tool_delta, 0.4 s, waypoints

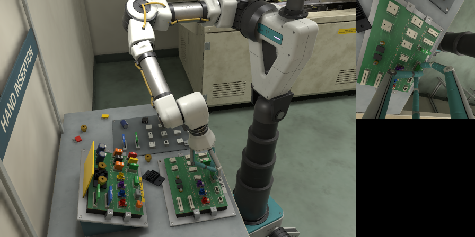R 102 832 770, 22 97 5, 97 -22 11, 29, tips 0 18 188, 19 11 201, -19 13 201. Base. Camera 892, 0 61 79, 100 1 0

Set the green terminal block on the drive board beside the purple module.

R501500504506500501485t500500500i489498497m511498497 B500500500
